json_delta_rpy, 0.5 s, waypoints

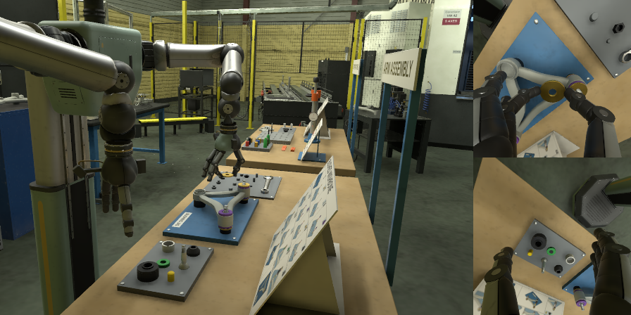R 374 -371 148, -1 0 -100, -71 71 1, 126, tips 0 -75 145, 23 74 147, 0 74 147, -23 74 147. L 457 150 119, -1 2 -100, 71 70 1, 36, tips 0 28 144, 23 -78 144, 0 -25 146, -23 -78 145. Base. Camera 857 -1073 499, -28 93 -24, 96 29 3

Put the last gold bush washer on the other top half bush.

{"right": {"position": {"x": -0.1, "y": -0.2, "z": 0.8}, "rotation": {"roll": 0.0, "pitch": -0.1, "yaw": 0.0}, "index": {"index_x": 0.0, "index_y": -0.1, "index_z": 0.0}, "middle": {"middle_x": 0.0, "middle_y": -0.1, "middle_z": 0.0}, "ring": {"ring_x": 0.0, "ring_y": -0.1, "ring_z": 0.0}}, "left": {"position": {"x": 63.2, "y": -184.7, "z": 27.8}, "rotation": {"roll": -0.1, "pitch": -0.7, "yaw": 0.1}, "grip": 0.17, "thumb": {"thumb_x": 0.0, "thumb_y": -7.9, "thumb_z": -1.7}, "index": {"index_x": 0.0, "index_y": -0.1, "index_z": -0.1}, "middle": {"middle_x": 0.0, "middle_y": 11.3, "middle_z": -3.3}, "ring": {"ring_x": 0.0, "ring_y": -0.2, "ring_z": 0.2}}, "base": {"forward": -0.1, "left": 0.1, "turn_left": 0.0}}
